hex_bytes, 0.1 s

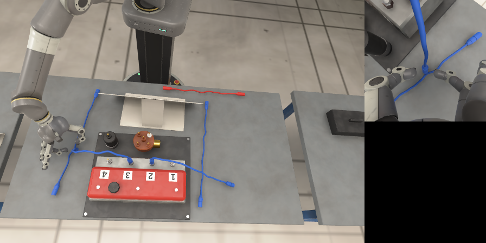R -376 989 315, 32 90 -29, -78 8 -62, 37, tips 0 -31 158, 30 125 157, 0 29 160, -30 124 157. Base. Camera 1055, 10 90 42, 99 -11 0

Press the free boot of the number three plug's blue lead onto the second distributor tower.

7F280285E83080D787C0D800800800800800800800800800800800800800800800
